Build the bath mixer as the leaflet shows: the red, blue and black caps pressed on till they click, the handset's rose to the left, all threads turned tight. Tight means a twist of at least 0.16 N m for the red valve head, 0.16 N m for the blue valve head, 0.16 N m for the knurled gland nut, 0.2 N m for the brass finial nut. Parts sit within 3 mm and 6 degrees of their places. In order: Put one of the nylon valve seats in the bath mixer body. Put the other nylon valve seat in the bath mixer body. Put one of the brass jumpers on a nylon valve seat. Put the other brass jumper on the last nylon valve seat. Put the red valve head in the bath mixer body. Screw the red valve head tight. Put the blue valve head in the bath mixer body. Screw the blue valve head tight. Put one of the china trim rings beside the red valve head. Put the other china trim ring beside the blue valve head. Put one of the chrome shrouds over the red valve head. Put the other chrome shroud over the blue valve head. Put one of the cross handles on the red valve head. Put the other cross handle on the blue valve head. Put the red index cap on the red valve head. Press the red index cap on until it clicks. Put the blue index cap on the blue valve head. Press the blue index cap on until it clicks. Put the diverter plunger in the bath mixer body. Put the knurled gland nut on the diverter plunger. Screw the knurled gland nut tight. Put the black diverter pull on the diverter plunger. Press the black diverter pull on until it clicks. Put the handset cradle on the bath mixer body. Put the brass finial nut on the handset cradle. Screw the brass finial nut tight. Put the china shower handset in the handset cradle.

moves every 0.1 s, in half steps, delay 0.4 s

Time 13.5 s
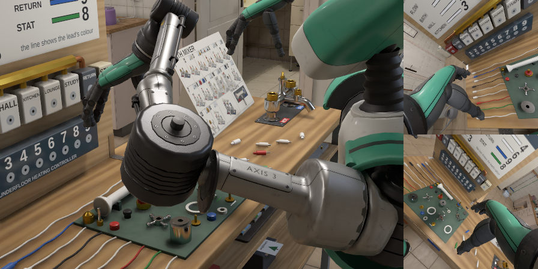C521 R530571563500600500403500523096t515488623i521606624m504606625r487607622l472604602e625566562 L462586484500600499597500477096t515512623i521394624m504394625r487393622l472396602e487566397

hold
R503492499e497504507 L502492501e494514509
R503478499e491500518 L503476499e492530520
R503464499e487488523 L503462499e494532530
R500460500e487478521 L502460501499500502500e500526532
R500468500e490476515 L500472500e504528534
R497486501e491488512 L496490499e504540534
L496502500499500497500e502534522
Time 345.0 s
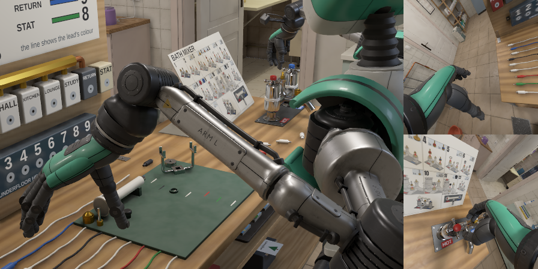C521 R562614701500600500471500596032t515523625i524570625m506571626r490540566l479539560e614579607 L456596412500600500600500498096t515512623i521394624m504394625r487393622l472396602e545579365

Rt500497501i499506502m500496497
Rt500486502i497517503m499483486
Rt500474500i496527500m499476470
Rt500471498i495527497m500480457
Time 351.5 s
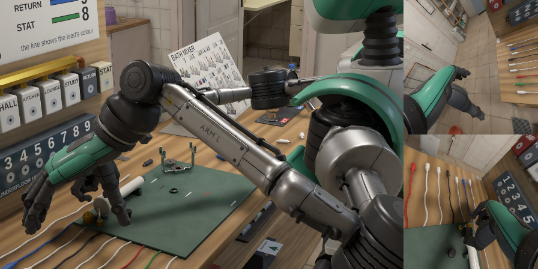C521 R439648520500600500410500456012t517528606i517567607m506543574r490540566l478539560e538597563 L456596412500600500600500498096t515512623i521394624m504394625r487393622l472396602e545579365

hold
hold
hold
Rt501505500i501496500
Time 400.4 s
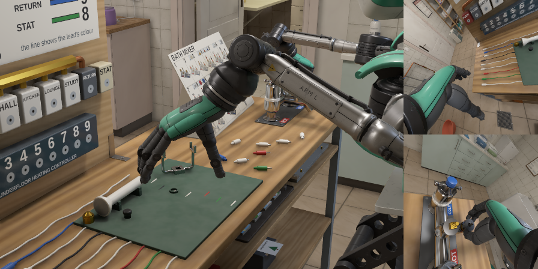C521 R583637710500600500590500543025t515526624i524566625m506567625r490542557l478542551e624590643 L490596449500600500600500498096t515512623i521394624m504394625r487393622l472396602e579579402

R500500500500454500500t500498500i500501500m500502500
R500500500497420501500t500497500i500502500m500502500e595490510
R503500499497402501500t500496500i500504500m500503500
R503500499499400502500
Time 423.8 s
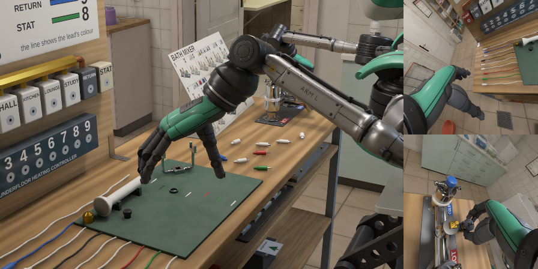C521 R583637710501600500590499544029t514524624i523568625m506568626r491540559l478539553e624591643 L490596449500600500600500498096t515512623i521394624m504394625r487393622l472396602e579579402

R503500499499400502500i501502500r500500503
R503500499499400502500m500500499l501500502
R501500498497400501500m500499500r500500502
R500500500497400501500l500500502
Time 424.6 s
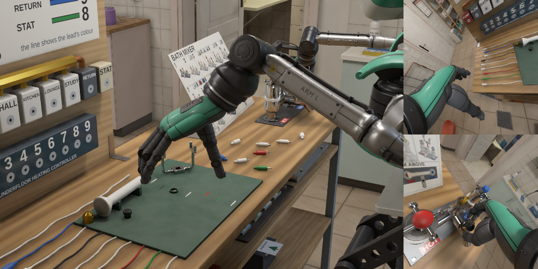C521 R583637710502600500477501597038t515520624i524573625m506573625r491540563l479539557e659584642 L490596449500600500600500498096t515512623i521394624m504394625r487393622l472396602e579579402

R500500500499500502500
hold
hold
Rt500503500i500497500m500498500
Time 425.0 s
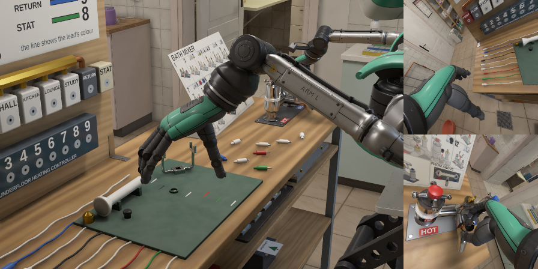C521 R583637710501600500461500592038t515520624i524573625m506573625r490540565l478539559e663582640 L490596449500600500600500498096t515512623i521394624m504394625r487393622l472396602e579579402

Rt500508500i500492500m500492500
R500500500500502500500t500503500i500499500m500499500
Rt501511498i499496499m500496499r500501498l501500499
R499502502500504500500t502521494i498492498m500493497r500500497l501500497
R499502502500514500500t503527491i498488497m500488496r500500497
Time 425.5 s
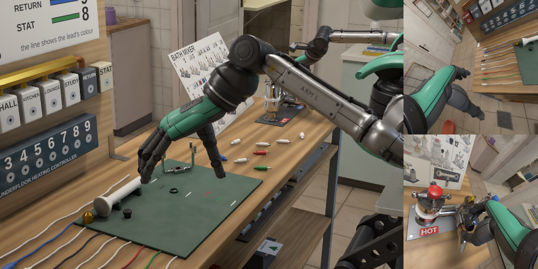C521 R583637710500600500461500592034t515522624i524571625m506572625r490540566l478539559e663582640 L490596449500600500600500498096t515512623i521394624m504394625r487393622l472396602e579579402

R499500502498546499500i499489497m500491496r500500497l501500497
R499500504498580499500t503528490i499487496m500489496r500500497
R497500503501598498500r500500497l500501498e431522517
R497500501503602499500r500500497l500500498
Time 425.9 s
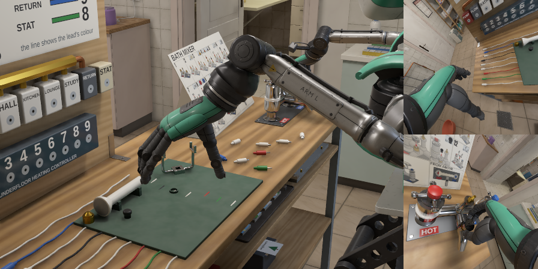C521 R583637710500600500464500593026t515526624i523567625m506567624r490540564l479539557e663582640 L490596449500600500600500498096t515512623i521394624m504394625r487393622l472396602e579579402

R499500502503602499500i498488497l500500498
R499500504501602498500t506528490r500501498l500501498
R499498504499602497500
R499498502501594498500
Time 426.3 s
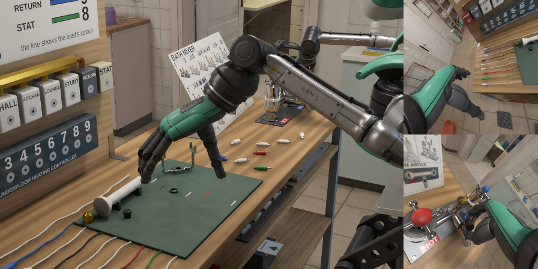C521 R583637710500600499521501598025t513527624i524566625m507567624r490540560l479540554e650587644 L490596449500600500600500498096t515512623i521394624m504394625r487393622l472396602e579579402

R500498500501560498500m499489496r500501499l500501499
R500498500501524498500
hold
Rt506527490r499501499
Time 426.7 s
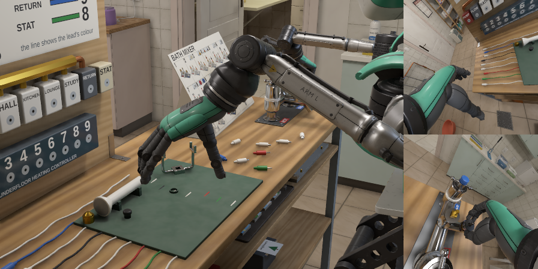C521 R583637710500600499581501558025t513527624i524566625m506567624r490541558l479541552e627591643 L490596449500600500600500498096t515512623i521394624m504394625r487393622l472396602e579579402

R502500501t505521494i499490497m500491497
Rt501507498i500497499m500497499r501500500
R501500503499498502500t499500500i500501500m500501500r501499501
R499500502499494502500t499499500i500501500m500502500
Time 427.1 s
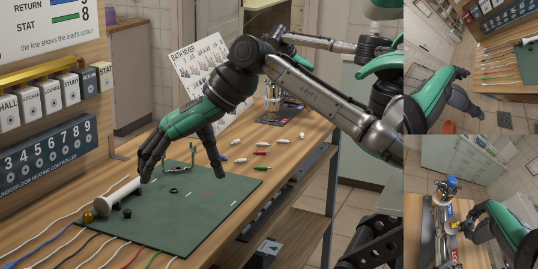C521 R583637710500600500591500542025t514527624i524567625m506567624r490542557l478541551e623591643 L490596449500600500600500498096t515512623i521394624m504394625r487393622l472396602e579579402

R500500500500486500500t500499500i500502500m500502500
R500500500500456500500t500499500i500502500m500502500
R502500501498426499500t500494500i500505500m500505500r500500501l500499501
R503500499497412501500t501495500i500504500m500505500r499500503l500499504
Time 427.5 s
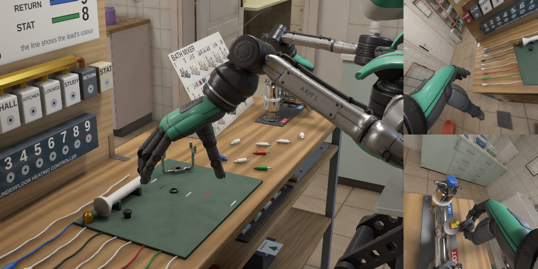C521 R583637710500600500590500543028t514525624i524568625m506568625r491541557l478542551e624591643 L490596449500600500600500498096t515512623i521394624m504394625r487393622l472396602e579579402

R501500498499408502500t501497500i500502500m500503500r499499503l500499503
R500500500499406502500t501500500m500500501l501498503
R500500500499412502500r500501504l501498503
R500498500499446502500r500501504l501499503
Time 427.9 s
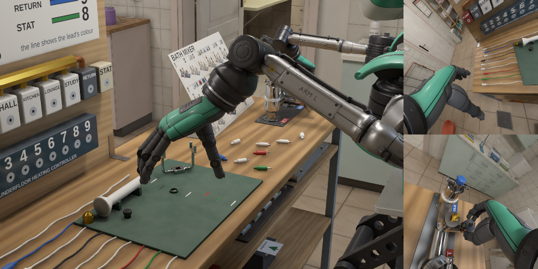C521 R583637710501600500567500575036t514521624i524572625m506572625r491541558l478541552e639590644 L490596449500600500600500498096t515512623i521394624m504394625r487393622l472396602e579579402

R500498500499480502500
Rr500500502l500500502
hold
Rt500503500i500498500m501497499r500499502
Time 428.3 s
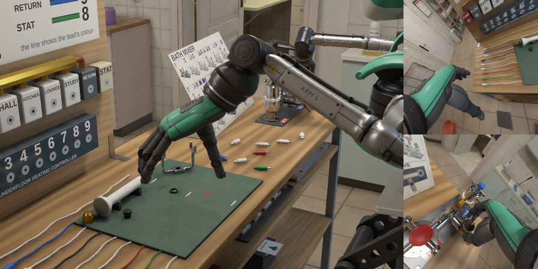C521 R583637710501600500509500600038t515520624i524573625m506573626r490541562l479539557e655586643 L490596449500600500600500498096t515512623i521394624m504394625r487393622l472396602e579579402

R502498501500502500500t500508500i500492500m501494499r500499501
Rt500510500i500490500m500495500
R500500500500502500500t500499500i500495500m500496500
R500500500500504500500i500501500m500495500
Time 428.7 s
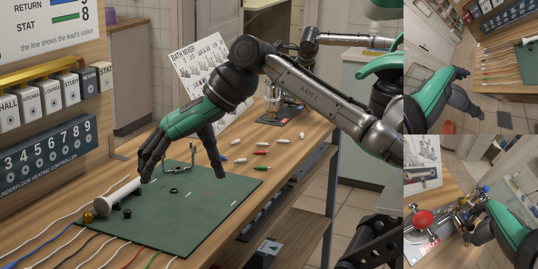C521 R583637710500600500505500600037t515521624i524572625m506573625r490541565l479538559e656586642 L490596449500600500600500498096t515512623i521394624m504394625r487393622l472396602e579579402

R498500499500506500500t501508498i499496499m500498499
R498500499500512500500t502520496i498490498m499494498r500500498l500501498
R498500499500542500500t502523494i498488497m499491496r500500497l501500497e468508504
R500500500502574501500t503523493m500490496r500500497l501501497
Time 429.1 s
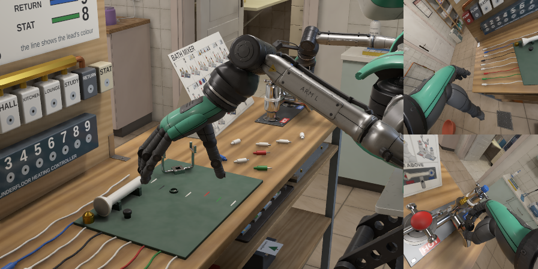C521 R583637710500600500506500600029t514523625i524567626m506568625r490540566l479538559e655586643 L490596449500600500600500498096t515512623i521394624m504394625r487393622l472396602e579579402

R499500502500590500500t504524493i498486496m500489496r500500497l501501497
R499500502500594500500t506526491i498485495m500488495r500500497
R500500500501596498500t509528490m499487495r500500497l500500498e393510498
R501500498501588498500r500500497l500500498
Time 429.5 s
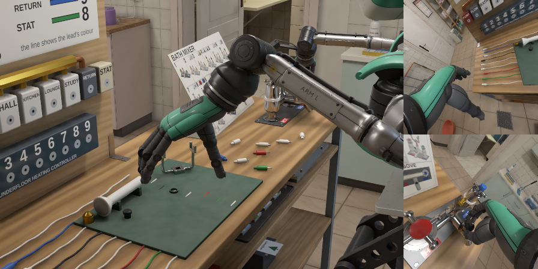C521 R583637710499600500528501596025t513527624i524566626m506567625r490540564l479539557e648588644 L491596449500600500600500498096t515512623i521394624m504394625r487393622l472396602e579579402

R501498498501556498500t514528491i497488496l500500498
Rt516527491r500501498l500501498
R501498498498506499500t517526491r500501498
Rt517525492i497489496m500488495l500501499
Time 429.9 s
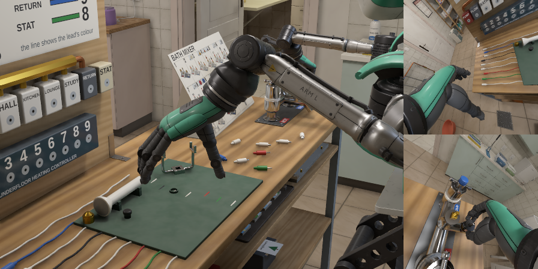C521 R583637711499600500586501551022t506528623i525563625m506567625r490540560l479540554e627591644 L490596449500600500600500498096t515512623i521394624m504394625r487393622l472396602e579579402

Rt518524492r499501499l500501499
Rt514518495i497492497m499491497r500501499
Rt504506499i499497499m499497499r501500500
R501500498500500500500t499500500i500500501m499500500r500499501l500499501
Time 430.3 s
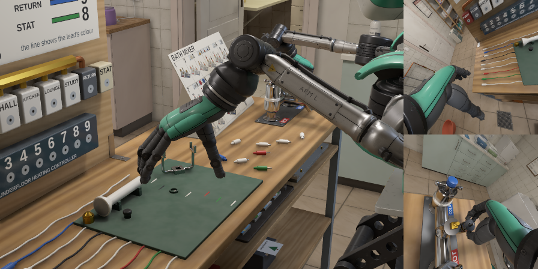C521 R583637710500600500590500543023t507528623i525564625m507567625r490541557l478541551e623591643 L490596449500600500600500498096t515512623i521394624m504394625r487393622l472396602e579579402

R501500498500498500500t500499500i500501500m500501500
R501500498500488500500t500498500i500501500m500502500
R500500500499460502500t501498500i500502500m500502500
R500500500499432502500t502494500i500506500m500505500r500500501l501500501
R502500501499418502500t505495501i499507500m500506500r500500504
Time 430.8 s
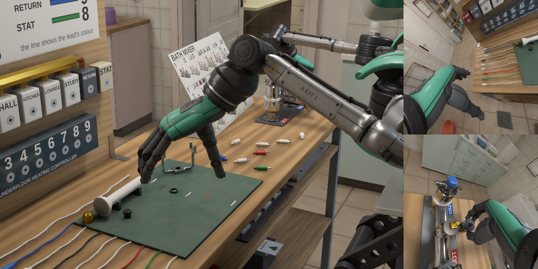C521 R583637710500600500590500544026t506526624i525566626m506568625r490541557l478541552e624591643 L490596449500600500600500498096t515512623i521394624m504394625r487393622l472396602e579579402

R502500501500414500500t506497501i499505500m500504500r500499504l501499505
R500500500500412500500t505499500m501500500r500498503
R499498497499418502500t504500500i499500500m500498500r500500502
R501498498499450502500r500500502l500500502
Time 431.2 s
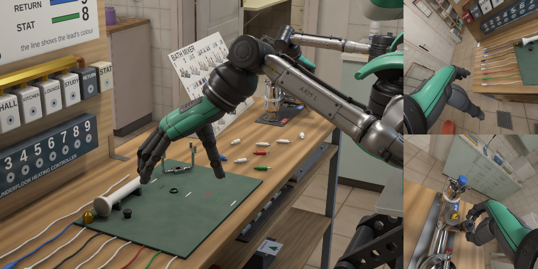C521 R583637710500600500556500583038t510521624i525573626m506574625r490540560l479540553e639590644 L490596449500600500600500498096t515512623i521394624m504394625r487393622l472396602e579579402

R502498501499482502500r500500502l500500502
Rr500500502
Rl500500501
Rt501503500i500497500m500498500r500501502l500500501
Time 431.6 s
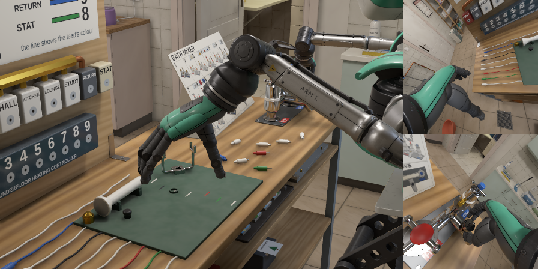C521 R583637710500600500514500599038t514520624i524573626m506573625r490539563l479540557e654587643 L490596449500600500600500498096t515512623i521394624m504394625r487393622l472396602e579579402

Rt501508500i500494500m500492500
R500500500500502500500t500510500m500495500
Rt500499500i500494500m500495500
R499500502501502498500t500501500i500499500m500499500
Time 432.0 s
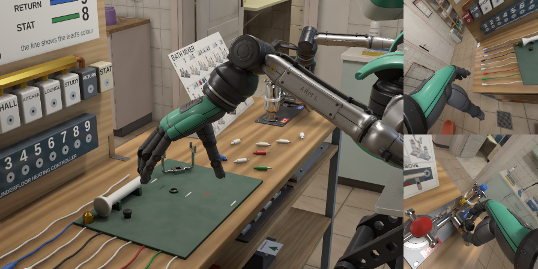C521 R583637710499600500512500599036t515521624i524572626m506572625r490540565l479539559e654586643 L490596449500600500600500498096t515512623i521394624m504394625r487393622l472396602e579579402

R499502502501504498500t501512497i499495498m500494498r500500499l500500499
R499502502500512500500t502524493i499491497m500490496r500500497l500500497
R499500502500540500500t503530489i498487496m500487494l501500497e463506507
R499500502500570500500t503526491i499490497m500489495r500500497
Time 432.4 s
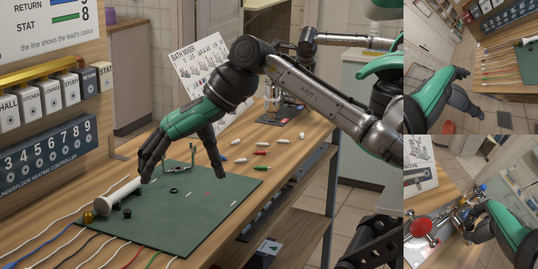C521 R583637710500600500514500599029t515523625i524567626m506567626r490540566l479539559e654587643 L490596449500600500600500498096t515512623i521394624m504394625r487393622l472396602e579579402

R499500502500584500500t504528491i498489497m499487495r500500497l501501498
R502500501501586498500t505526491m499486495r500500497l500500498
R504500500501588498500t509526491i498491497m499484494r500500497l500500498
R506500496499584497500t511526491i498493498m498482493r500500497l500500498
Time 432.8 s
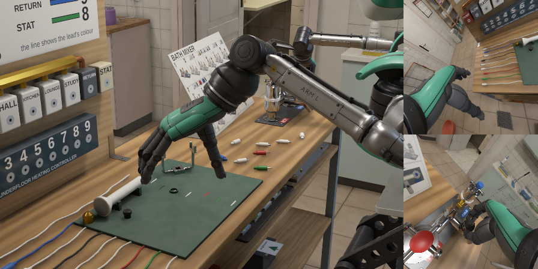C521 R582637710499600500548500588023t512527624i524564624m507568625r490540563l479540556e646588644 L490596449500600500600500498096t515512623i521394624m504394625r487393622l472396602e579579402

R507500492499554497500t515526491l500501498
Rt508525491i498493498m498477491r500501498l500501498
Rt502524491i498492497m499481494l500501498
hold
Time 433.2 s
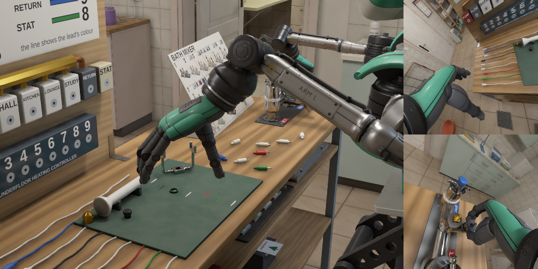C521 R581637712499600500586501550020t513530623i524560624m507570626r490540559l479540554e625591643 L490596450500600500600500498096t515512623i521394624m504394625r487393622l472396602e579579402

Rt496512495i499496498m499487496r500501499
Rt498504499i500499500m500495499r499500500
Rt499499500i500501500m499500500r500500501l500500501
Rt499498500i499502500m500501499
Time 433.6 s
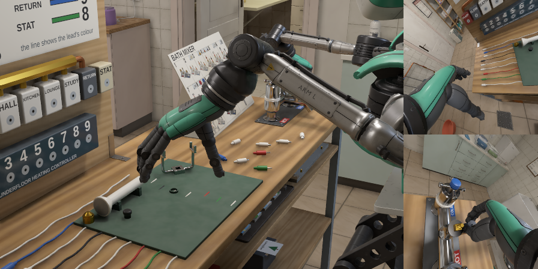C521 R582637712500600501590500543009t524539621i523557623m507569626r491541557l478541551e622591643 L490596450500600500600500498096t515512623i521394624m504394625r487393622l472396602e579579402

Rt498497500i499502500m499501499
R509498488498502499500t498496500i499502500m500500499
Rt497492501i500506500m500503500r500499501l500499501
Rt490487502i499509500m500504500r500500502
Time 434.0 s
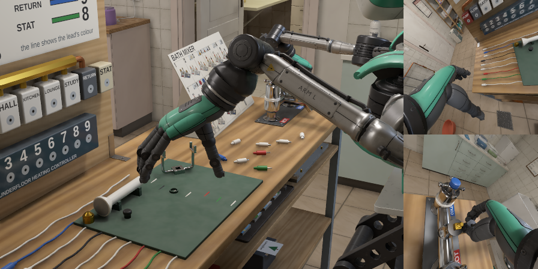C521 R582637712500600501590500543014t525537621i525560624m507572626r491541558l478541552e622591643 L490596450500600500600500498096t515512623i521394624m504394625r487393622l472396602e579579402

Rt488485503i499511501m500502500r500500502l501498503
R500500500t487488501i498508501m500499500r499501504l501498503
R499500502500498500500t496497501i499502501r499500504l501499505
R499496502500488500500t500502500i500499500
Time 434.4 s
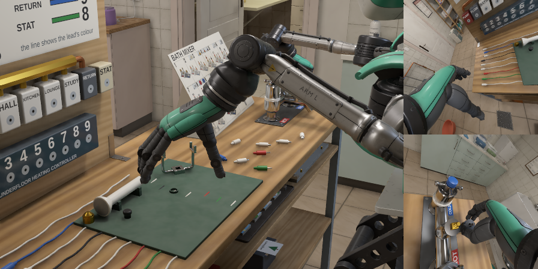C521 R583637710501600500591500542033t521525623i524570624m507575625r491541560l478540553e623591643 L490596449500600500600500498096t515512623i521394624m504394625r487393622l472396602e579579402

R500492500499478502500r500500502l500500503
R500490500499472502500r500500502
R500488500500470500500
R500486500500468500500r500499501e542488504
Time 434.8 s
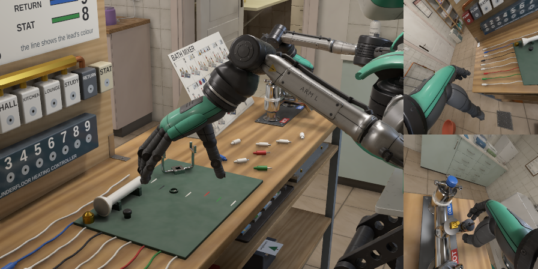C521 R583637710501600500588500547040t514519624i523574625m507574625r490541564l479539558e624591643 L490596449500600500600500498096t515512623i521394624m504394625r487393622l472396602e579579402

R500482500500464500500
R502470501500464500500
R502458501498466499500
R500434500499480502500
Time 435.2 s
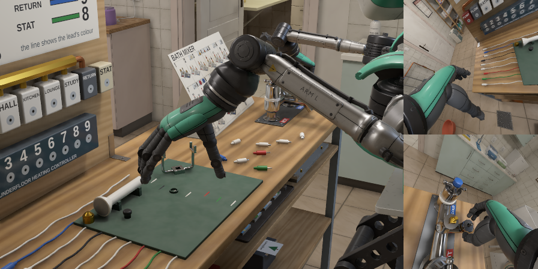C521 R583634711500600500575500566039t515520624i524574625m507574625r490540566l479539560e632590644 L490596449500600500600500498096t515512623i521394624m504394625r487393622l472396602e579579402

R500420500
R498428499500498500500
R498450499
R500476500
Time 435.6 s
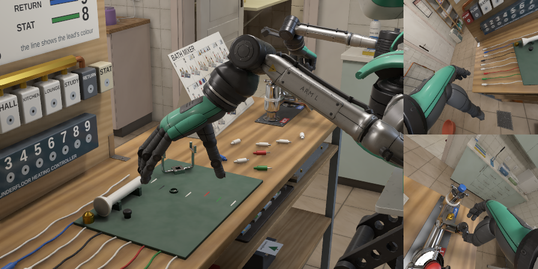C521 R583625710500600500561500579039t515520624i524574625m507574625r490540566l479539560e639587645 L490596449500600500600500498096t515512623i521394624m504394625r487393622l472396602e579579402

R501492503
hold
R500500500
hold
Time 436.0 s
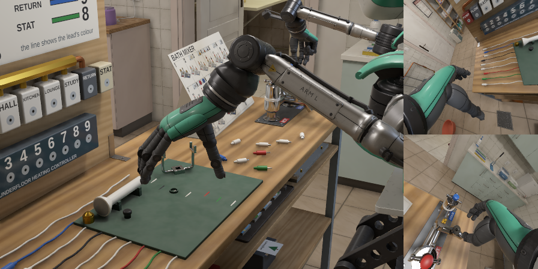C521 R583614710500600500560500580039t515520624i524574625m507574625r490540566l479539560e637584645 L490596449500600500600500498096t515512623i521394624m504394625r487393622l472396602e579579402

hold
hold
B501506500
B502516500
B504527500
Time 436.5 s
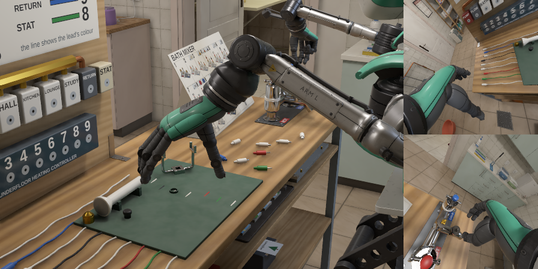C521 R583614710500600500560500580039t515520624i524574625m507574625r490540566l479539560e637584645 L490596449500600500600500498096t515512623i521394624m504394625r487393622l472396602e579579402

B506537500
B507547500
B508553500
B509558500
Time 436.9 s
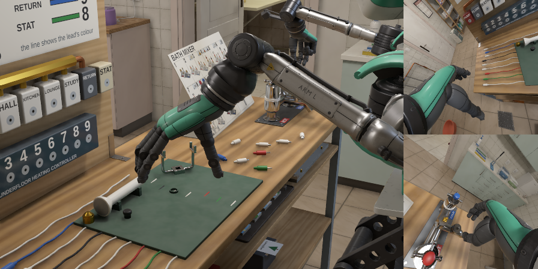C521 R580615706500600499560501580039t515520624i524574625m507574625r490540566l479539560e633584640 L487595445499600499600501498096t515512623i521394624m504394625r487393622l472396602e575579397

B509560500
B509561500
B509559500
B509555500
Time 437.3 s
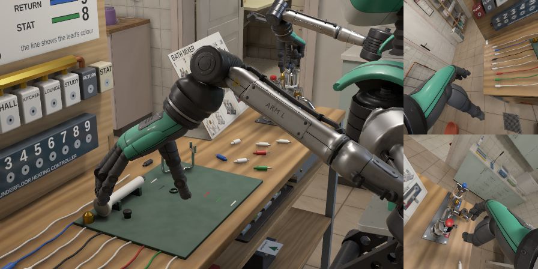C521 R563614685500600500560500580039t515520624i524574625m507574625r490540566l479539560e619584622 L471596424500600500600500498096t515512623i521394624m504394625r487393622l472396602e561579379

B507547500
B506539500
B505529500
B503519500
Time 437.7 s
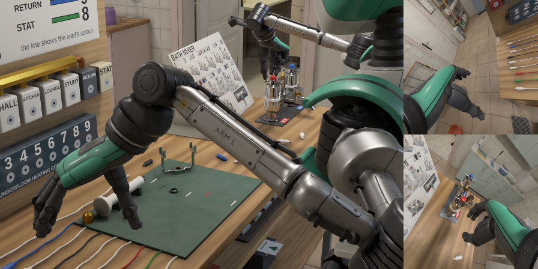C521 R549613667500600500560500580039t515520624i524574625m507574625r490540566l479539560e604584602 L456596406500600500600500498096t515512623i521394624m504394625r487393622l472396602e546579359

hold
hold
hold
hold
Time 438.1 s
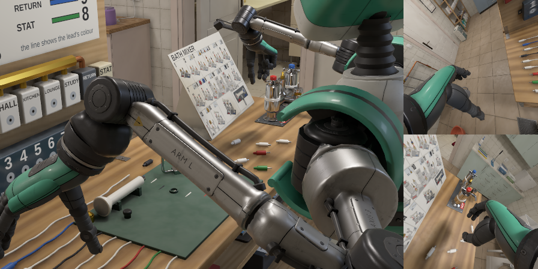C521 R540613656501600500560500580039t515520624i524574625m507574625r490540566l479539560e596584591 L448596395500600500600500498096t515512623i521394624m504394625r487393622l472396602e538579349

hold
R496498494m500499500
R488498480500498500500t500502500i500499500
R477500465500496500500t501509499i500496500m500496499r500500499l500501499
